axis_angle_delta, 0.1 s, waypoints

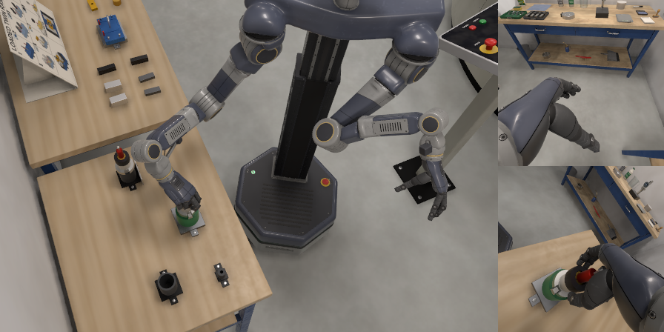R 437 -382 975, 1 -1 -100, 45 89 0, 54, tips 15 12 124, 24 81 125, 6 81 125, -10 41 66, -21 40 59. L 425 286 1154, 40 -38 -83, -56 -82 10, 96, tips 15 12 123, 21 -106 124, 4 -106 125, -13 -107 122, -28 -104 102. Base. Camera 1043 -180 2366, -48 -1 -88, -13 99 6

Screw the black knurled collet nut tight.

right position: 0.1 0.1 0.0; rotation: 0.02 0.02 1.00 13.8; gripper: 4.5; thumb: 0.0 0.5 0.0; index: -0.1 -0.5 0.0; middle: 0.0 -0.5 0.0; ring: 0.0 0.0 0.0; little: 0.0 0.0 0.0
left position: 0.0 0.0 -0.1
base: 0.0 0.0 0.0
